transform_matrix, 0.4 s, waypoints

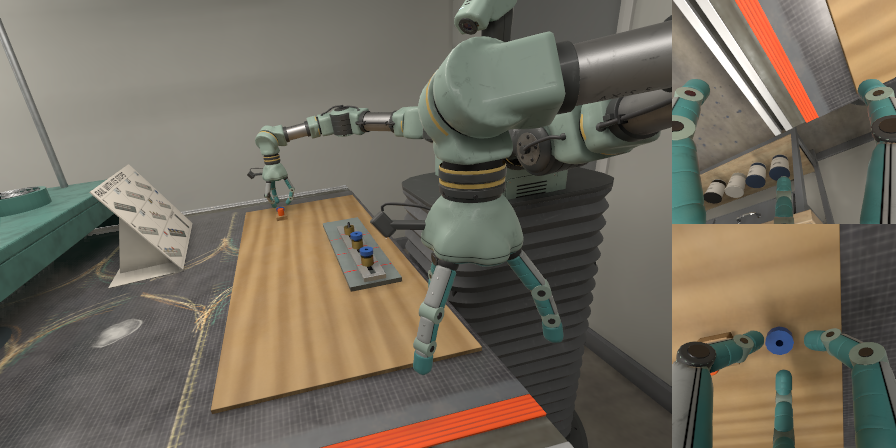R 541 -555 50, 0 0 -100, -67 -74 0, 45, tips 0 -30 146, 27 15 146, -26 15 146. L 345 462 176, 0 0 -100, 0 -100 0, 142, tips 0 82 147, 71 -41 147, -71 -41 147. Base. Camera 522 763 436, -13 -92 -36, -98 18 -12
right matrix: 0.738 -0.675 0.001 0.541 -0.675 -0.738 0.003 -0.555 -0.001 -0.003 -1.000 0.050; gripper: 0.045; thumb: 0.000 -0.030 0.146; index: 0.027 0.015 0.146; middle: -0.026 0.015 0.146
left matrix: 1.000 0.000 0.000 0.345 0.000 -1.000 0.003 0.462 0.000 -0.003 -1.000 0.176; gripper: 0.142; thumb: 0.000 0.082 0.147; index: 0.071 -0.041 0.147; middle: -0.071 -0.041 0.147
base: 0.000 0.000 0.000

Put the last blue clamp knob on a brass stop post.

right matrix: 0.738 -0.675 0.001 0.542 -0.675 -0.738 0.003 -0.551 -0.001 -0.003 -1.000 0.047
left matrix: 1.000 0.000 0.000 0.345 0.000 -1.000 0.002 0.462 0.000 -0.002 -1.000 0.176
